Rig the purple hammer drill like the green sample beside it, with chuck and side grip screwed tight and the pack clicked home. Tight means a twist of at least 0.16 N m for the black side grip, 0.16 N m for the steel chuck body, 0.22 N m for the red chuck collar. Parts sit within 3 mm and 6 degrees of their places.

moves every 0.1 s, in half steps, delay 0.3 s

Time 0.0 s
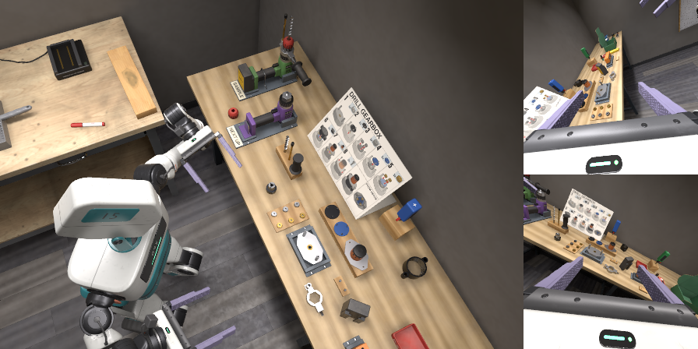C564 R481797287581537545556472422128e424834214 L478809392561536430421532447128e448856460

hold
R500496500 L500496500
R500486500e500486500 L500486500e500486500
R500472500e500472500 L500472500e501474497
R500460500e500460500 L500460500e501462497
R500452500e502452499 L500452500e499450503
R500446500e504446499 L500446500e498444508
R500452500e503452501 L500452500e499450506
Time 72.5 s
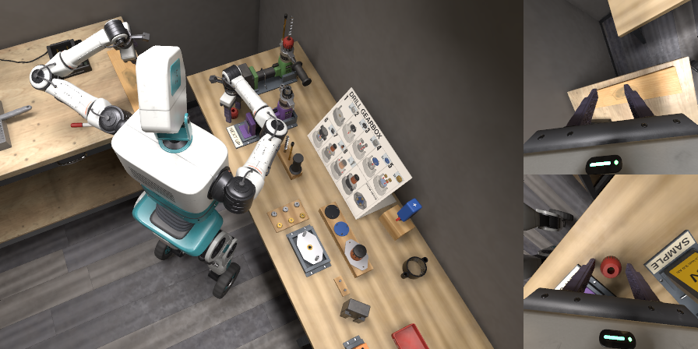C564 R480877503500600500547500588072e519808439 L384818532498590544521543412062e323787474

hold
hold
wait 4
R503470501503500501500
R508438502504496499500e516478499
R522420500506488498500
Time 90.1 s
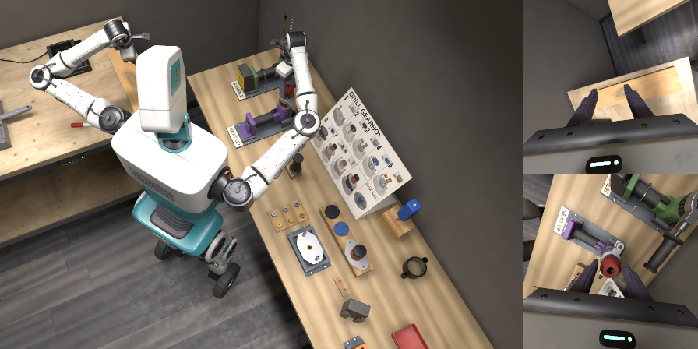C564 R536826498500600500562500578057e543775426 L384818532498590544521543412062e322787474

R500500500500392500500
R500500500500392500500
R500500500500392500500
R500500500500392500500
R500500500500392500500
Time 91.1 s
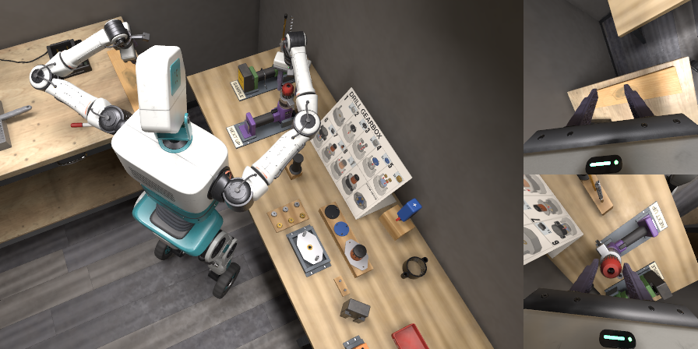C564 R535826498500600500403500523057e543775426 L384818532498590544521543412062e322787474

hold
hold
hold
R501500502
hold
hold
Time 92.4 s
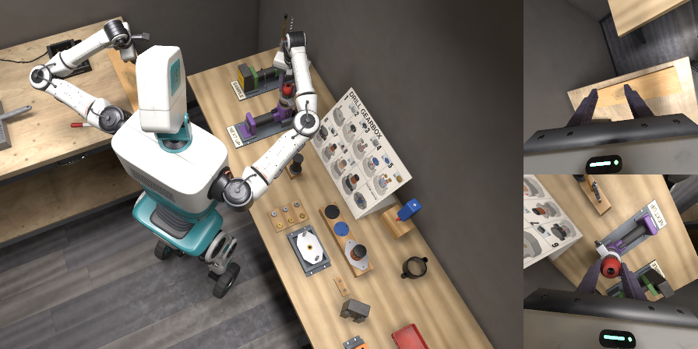C564 R535826498500600500410500544044e543775426 L384818532498590544521543412062e322787474

R501500502500610500500
R501500502500608500500
R501500502500608500500
R502500499500610500500
R502500499500610500500
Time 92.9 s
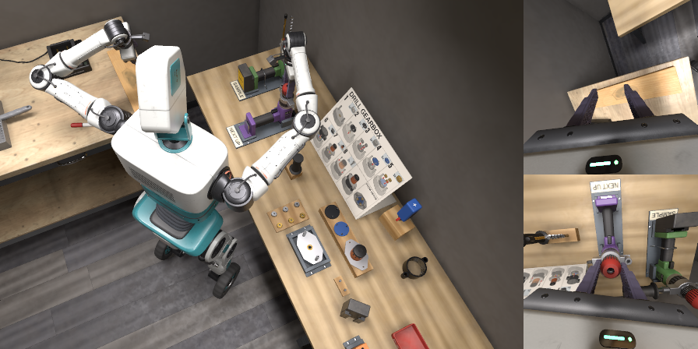C564 R535826499500600500490500600044e543775426 L384818532498590544521543412062e322787474

R500500500498610501500
R500500500498608501500
R500500500500608500500
R500500500498608501500
R500500500498608501500
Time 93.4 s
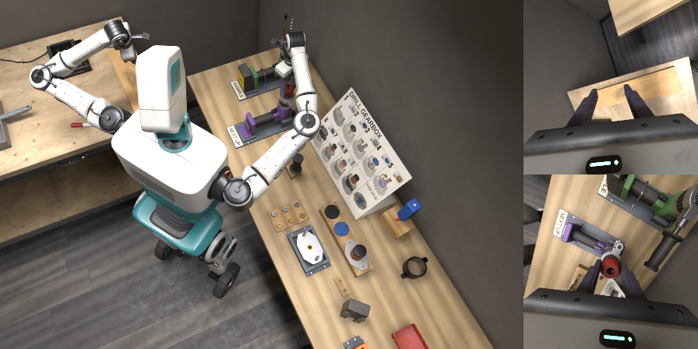C564 R535826499500600500580500560044e543775426 L384818532498590544521543412062e322787474

R500500500500608500500
R500500500500608500500
R500500500498608501500
R500500500498608501500
R500500500500608500500
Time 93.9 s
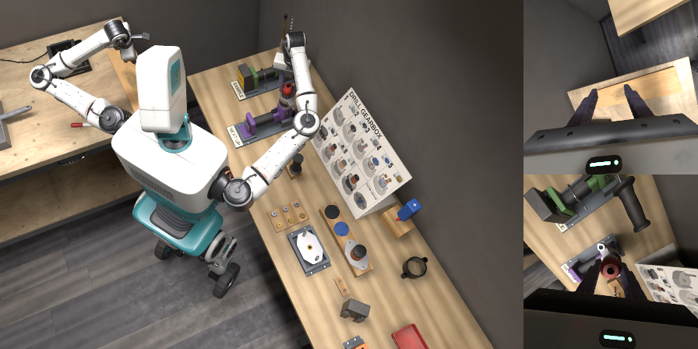C564 R535826499500600500593500464044e543775426 L384818532498590544521543412062e323787474

R500500500500608500500
R500500500500608500500
R500500500500608500500
R500500500500608500500
R500500500500610500500
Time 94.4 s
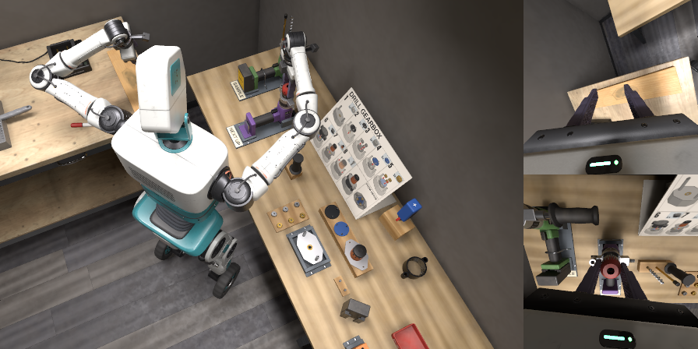C564 R536826499500600500509500400044e543775426 L384818532498590544521543412062e322787474

R500500500500610500500
R500500500500600500513
R500500500500562500500
R500500500500522500500
hold
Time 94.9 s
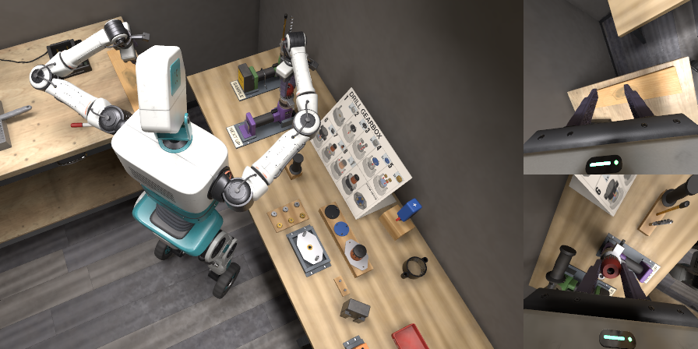C564 R535826498500600500426500433044e543774425 L384818532498590544521543412062e322787474

hold
hold
R500500500500492500500
R500500500500456500500
R500500500500414500500
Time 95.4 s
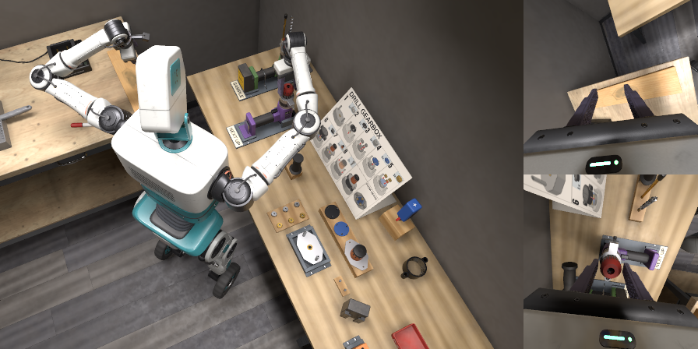C564 R535826498500600500410500456057e543774425 L384818532498590544521543412062e322787474

R500500500500396500500
R500500500500392500500
R500500500500392500500
R500500500500392500500
R500500500500392500500
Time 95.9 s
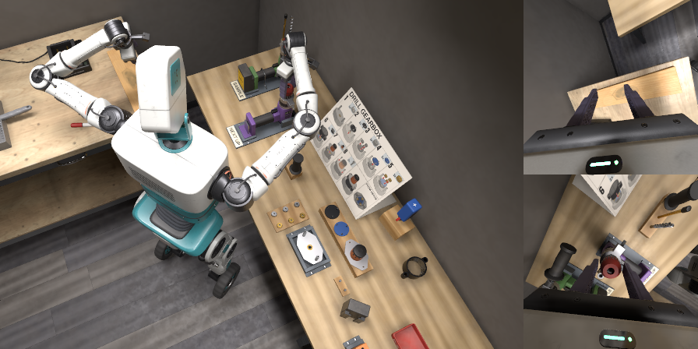C564 R536826498500600500445500416057e543774425 L384818532498590544521543412062e322787474

R500500500500392500500
R500500500500392500500
R500500500500392500500
R500500500500392500500
R500502500501392502500
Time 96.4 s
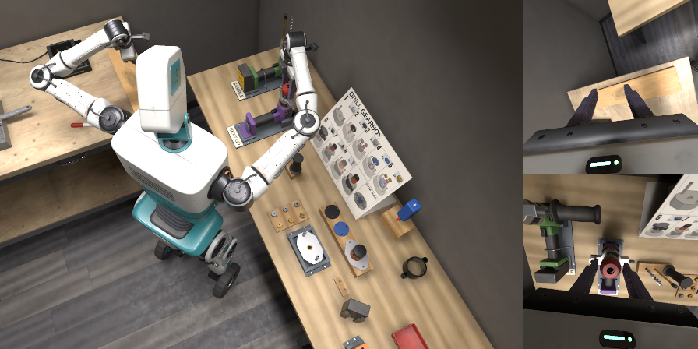C564 R536826498500600500542500409057e543775426 L384818532498590544521543412062e322787474

R500502500501392502500
R500500500500392500500
R500498500500392500500
R498498501500392500500
R500500500500394500500
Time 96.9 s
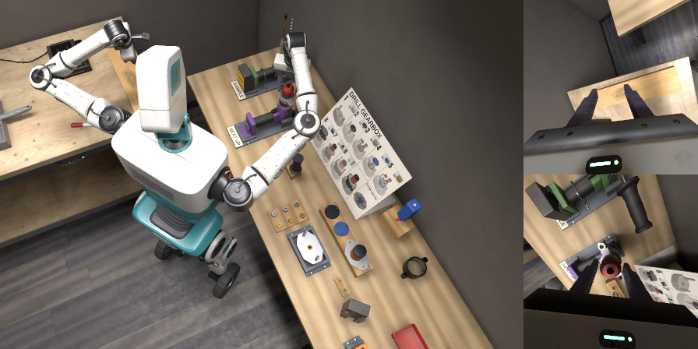C564 R536827498500600500599500489057e543775425 L384818532498590544521543412062e322787474

R500500500500392500500
R500500500500392500500
R500500500501392502500
R500500500501392502500
R500500500500392500500
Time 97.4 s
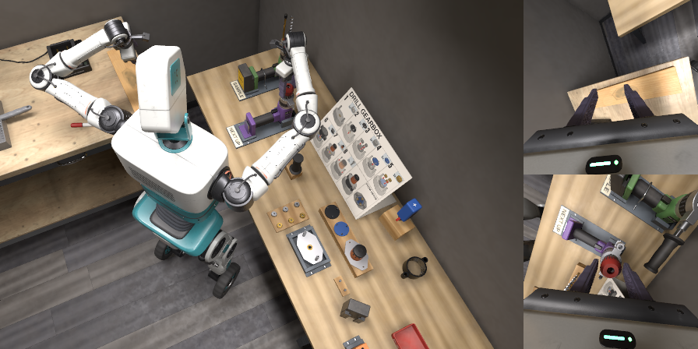C564 R535826498500600500562500579057e543775426 L384818532498590544521543412062e322787474

R500500500500392500500
R500500500500392500500
R500500500500392500500
R500500500500392500500
R501500502500392500500
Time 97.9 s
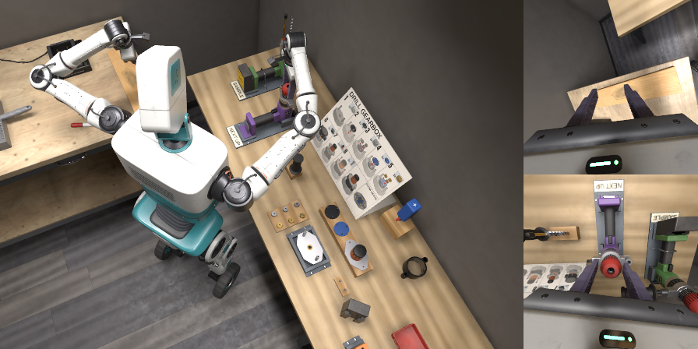C564 R535826498499600500466500594057e543776426 L384818532498590544521543412062e322787474

R501500502500400500500
R500500500500438500500
hold
hold
R500500500500500500472
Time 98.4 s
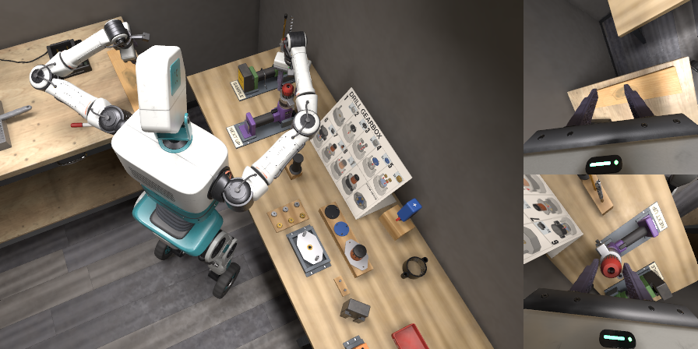C564 R536826499499600499401499516057e543776426 L384818532498590544521543412062e322787474

hold
hold
hold
hold
hold
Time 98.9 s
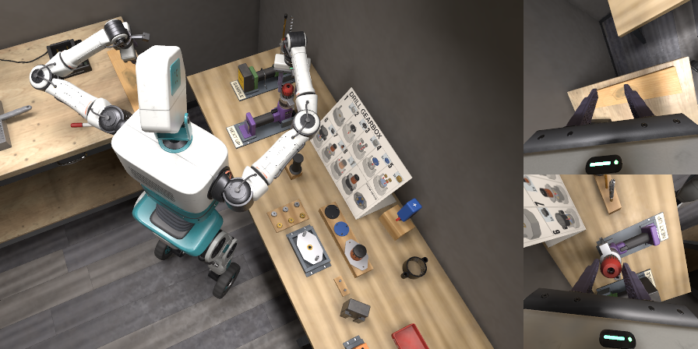C564 R535826499499600499401499513044e543776426 L384818532498590544521543412062e322787474

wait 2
R500500500500544500500
R500500500500588500500
R500500500500604500500
R500500500499606498500
R500500500499606498500
R500500500500606500500
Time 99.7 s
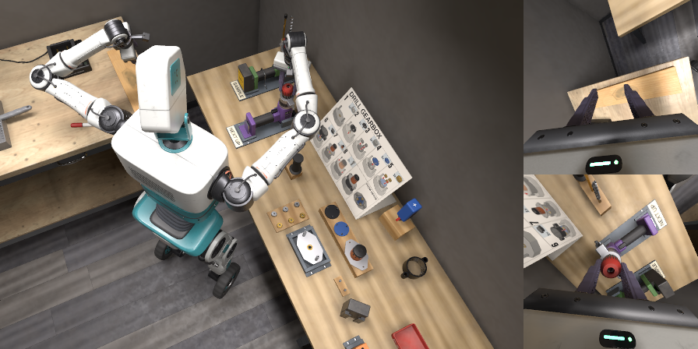C564 R535826499499600500410500543044e543776426 L384818532498590544521543412062e322787474

R500500500499606498500
R500500500499606498500
R500500500499606498500
R500500500499606498500
R500500500498606501500
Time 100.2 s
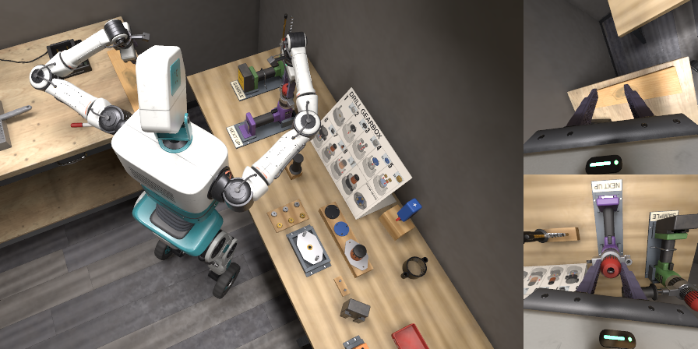C564 R535826499500600500487500599044e543776426 L384818532498590544521543412062e322787474

R500500500498606501500
R500500500498606501500
R500500500498604501500
R500500500498596501500
R500500500498586501500
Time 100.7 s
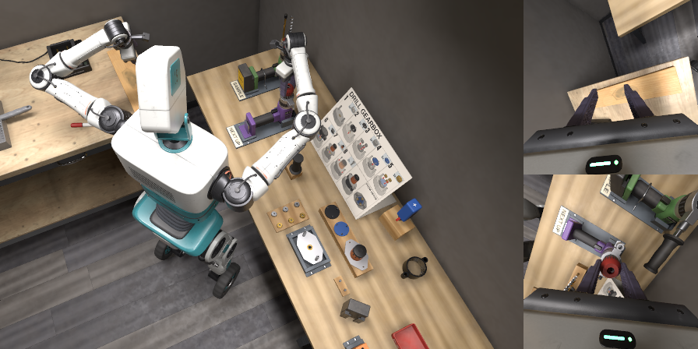C564 R535827499500600500576500564044e543776425 L384818532498590544521543412062e322787474

R500500500500580500500
R502500499498580501500
R500500500498570501500
R500500500500558500500
R500500500500536500500
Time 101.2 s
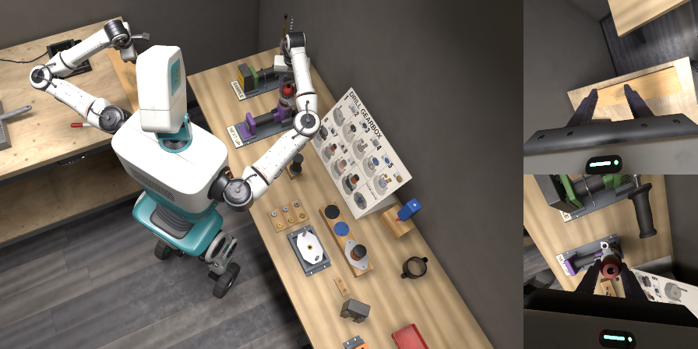C564 R535827499500600500599500487046e543775425 L384818532498590544521543412062e322787474

hold
R500500500
hold
R500500500500508500522
hold
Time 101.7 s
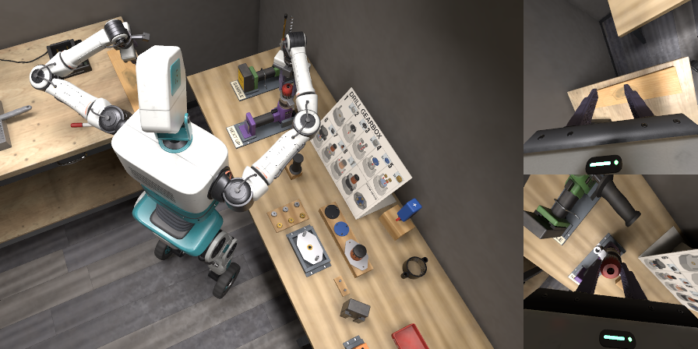C564 R535827499500600500587500451044e543775426 L384818532498590544521543412062e322787474

hold
hold
hold
hold
R500470500
R501440497500500500496
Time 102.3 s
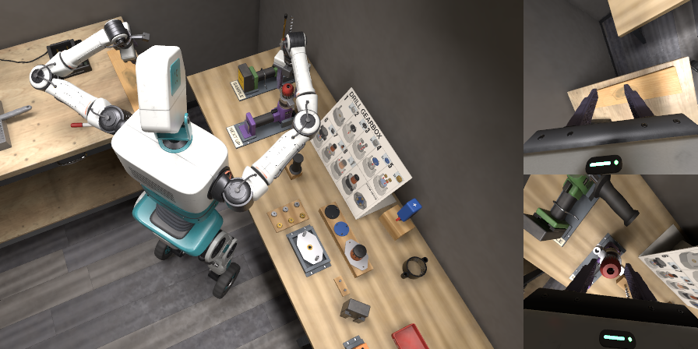C564 R536827499500600500586500448066e543775426 L384818532498590544521543412062e322787474

R502430482503496498500
R507440462505492497500e529460457
R513468439509490496500e557470427
R514500419511486495500e573494407
R515518406510484493500
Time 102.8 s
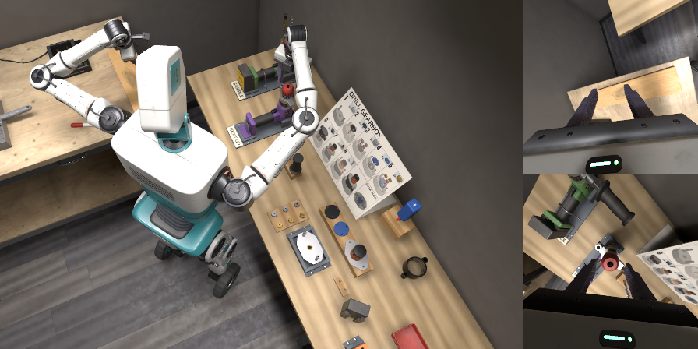C564 R536815496501600502586500450066e545768422 L384818532498590544521543412062e322787474

R515522402508484495500
R515524399505484497500
R515526399501482497500
R515524399496482498500
R514524398493484500500
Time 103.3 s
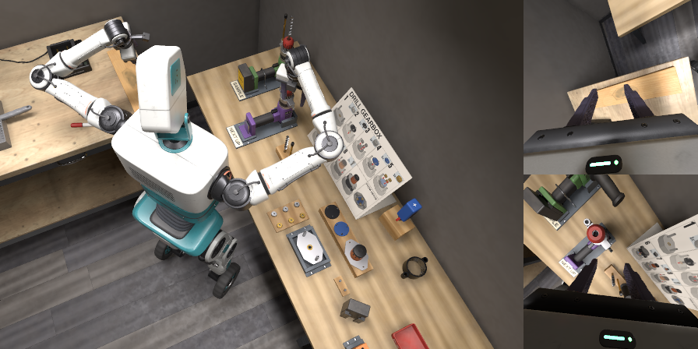C564 R540816473506599512592499462062e562770394 L384818532498590544521543412062e322787474

R513526396491484504500
R514530398489482505500
R511542411486482504500
R507556431486482504500
R503562457487484506500
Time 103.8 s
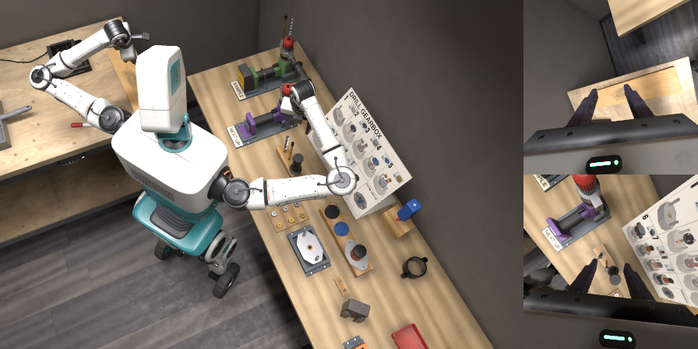C564 R543822448505599511597497475062e567775374 L384818532498590544521543412062e322787474

R501558480491488504500
R500538493494494502500
R500514500
hold
hold
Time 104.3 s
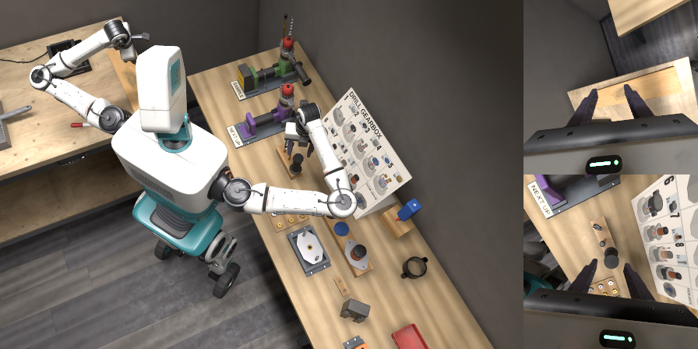C564 R545836432500600501600500490062e568782361 L384818532498590544521543412062e322787474

R502520499
R504542499
R504548499e500510493
R500546500e500508493
R498542501e501510494
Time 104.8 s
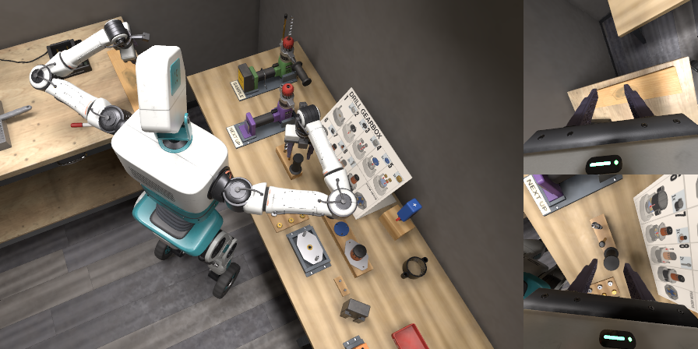C564 R545839432500600500600500491062e568783361 L384818532498590544521543412062e322787474

R500536500e499510496
R502522499e501506497
Re499502496
hold
R498498501500500500462
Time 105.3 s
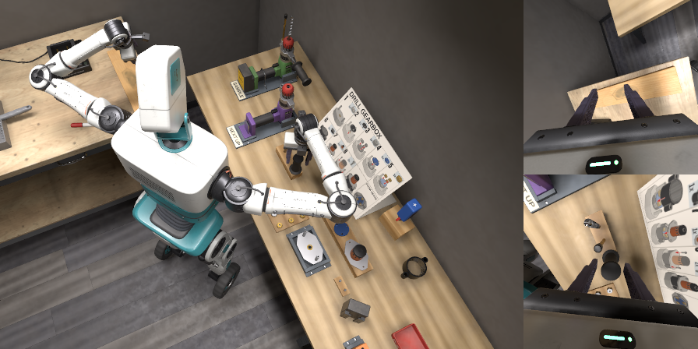C564 R546851432500600500600500491062e568786360 L384818532498590544521543412062e322787474

hold
R500500500
hold
hold
hold
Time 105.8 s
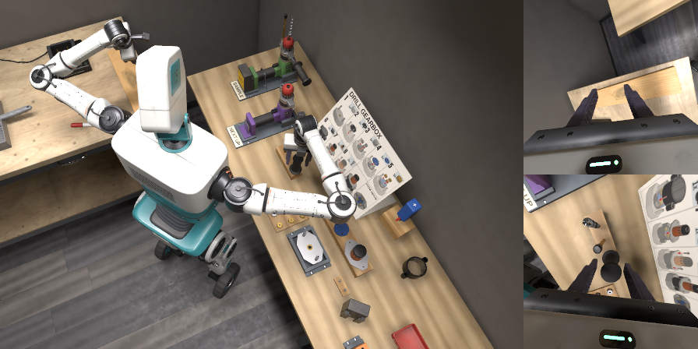C564 R545852432500600500600500491062e568786360 L384818532498590544521543412062e322787474

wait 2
R500470500
R503438501503500501500
R512426497509500503500
R525436491517500508500
R538460485527500511500
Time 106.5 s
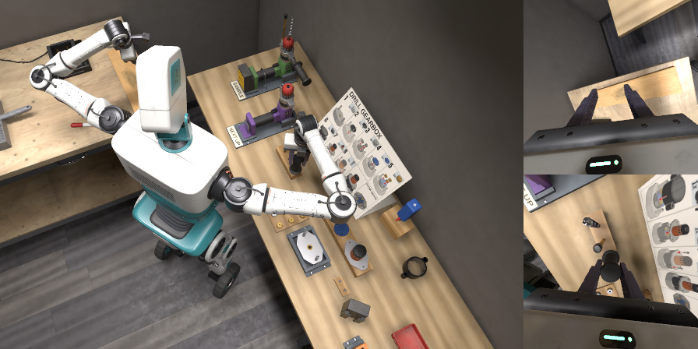C564 R546850431500600500600500491040e568786360 L384818532498590544521543412062e322787474

R546484482533500514500
R547498481534500516500
R545502485534500516500
R540502488533500514500
R535502491533500514500
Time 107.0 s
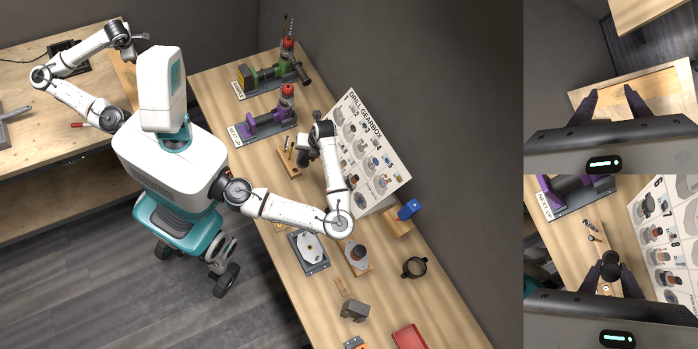C564 R553837429492598519599510492040e564785342 L384818532498590544521543412062e323787474

R532502498533500514500
R525500502534500516500
R518500510534500516500
R513500513533502514500
R508500519533502514500e490512488 Le500498500
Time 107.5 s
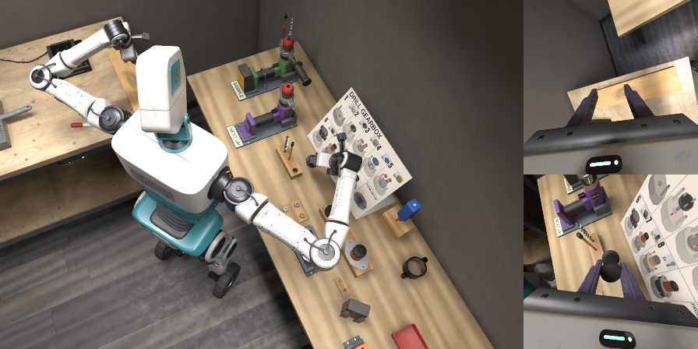C564 R564837426478584549596526498040e553787323 L384818532498590544521543412062e322787474

R501498523534500516500
R495496529534500516500
R490498533534500516500
R483496540536500515500
R477494546536500515500
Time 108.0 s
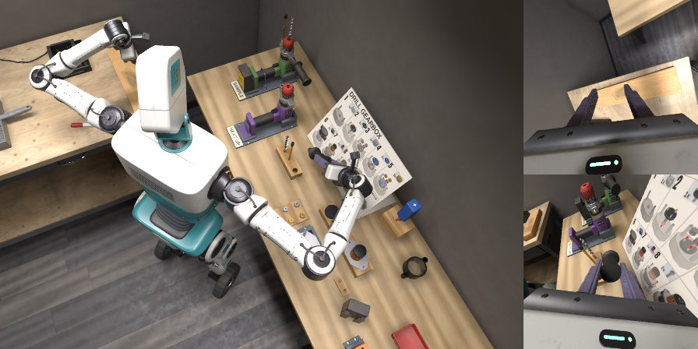C564 R567837430467560573591540508040e549789318 L384818532498590544521543412062e322787474

R473494551534500516500
R468494554534500516500
R464494559533500514500
R467494562533500514500
R470496560524500511500
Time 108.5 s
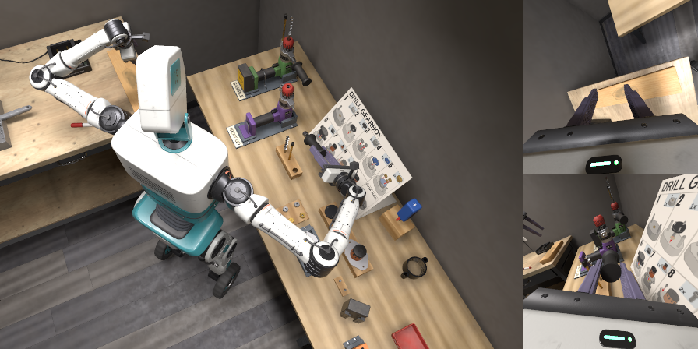C564 R562837442461528588585548523040e553791322 L384818532498590544521543412062e322787474

R474498552514502507500e524508551 Le500498500
R485496531
R494498509503500501500
hold
hold
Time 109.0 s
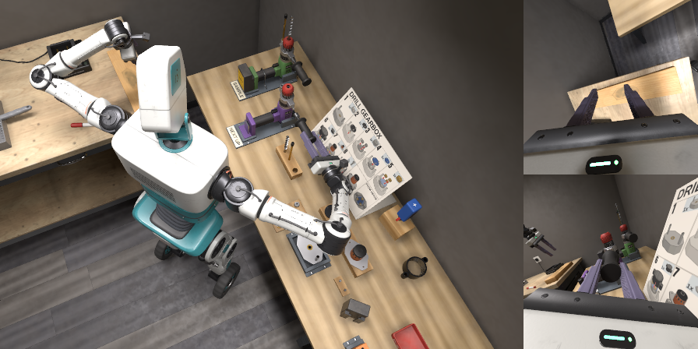C564 R553836458459501591579550535040e562791338 L384818532498590544521543412062e322787474

R500498500501500502500
R501498504
R503500508503502501500
R501500509
R497500509
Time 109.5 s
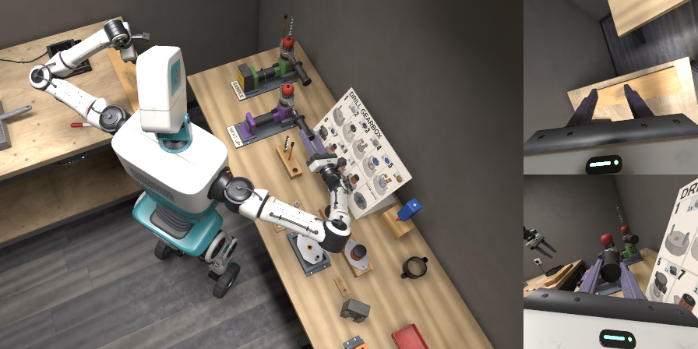C564 R553836459459500591579550536040e563791340 L384818532498590544521543412062e322787474

R495498508
R495498508
R497498509501500502500
R497500509
R495500508
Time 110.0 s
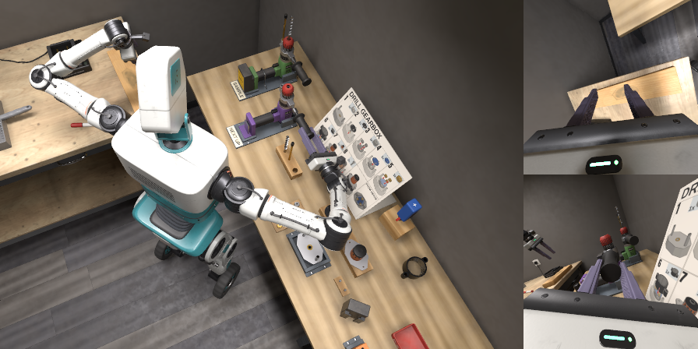C564 R552836462460499592579550535040e563792342 L384818532498590544521543412062e322787474

R495500508
hold
hold
hold
R500498500481498541500
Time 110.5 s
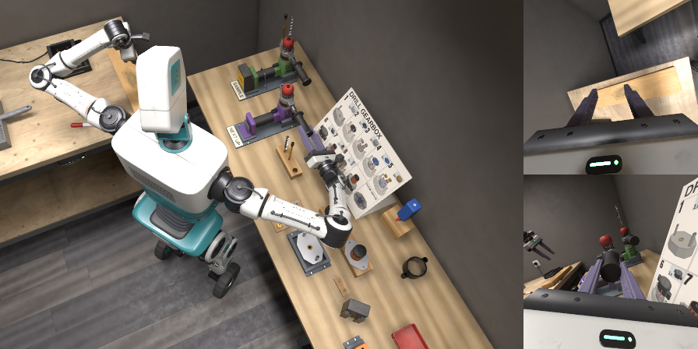C564 R551836464460498592579550536040e564792343 L384818532498590544521543412062e322787474

R500498500464498581500
R500498500458498597500
R500498500458500597500
R500498500458500597500
R500500500456498598500
